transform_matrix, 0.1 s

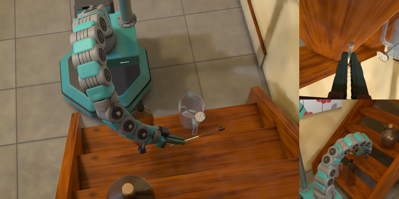R 584 295 69, 2 76 -65, -95 -19 -24, 5. Camera 1263 126 1812, -45 3 -89, 14 99 -3
matrix: 0.306 -0.952 0.017 0.584 -0.626 -0.188 0.757 0.295 -0.717 -0.242 -0.653 0.069; gripper: 0.005

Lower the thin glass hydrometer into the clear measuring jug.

matrix: 0.453 -0.891 0.027 0.582 -0.597 -0.280 0.752 0.290 -0.662 -0.356 -0.659 0.077; gripper: 0.006
